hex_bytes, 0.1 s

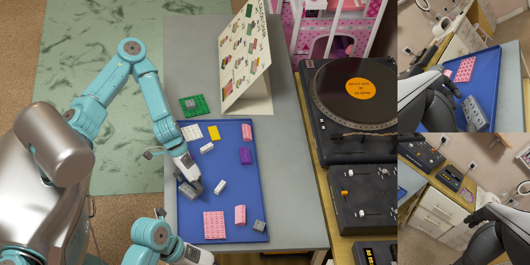R 20 1250 560, 0 100 0, 98 0 -18, 96, tips 15 -12 123, 21 106 124, 4 106 125. L -7 1461 949, -1 100 0, -76 0 65, 34, tips 15 -13 109, 15 -81 111, 6 -44 74. Base. Camera 1500, 1 78 63, 100 -2 0

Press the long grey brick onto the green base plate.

8008008008008008000008008008008008008008008008008037F4827800800800A2D800800800800800800800800800800800800
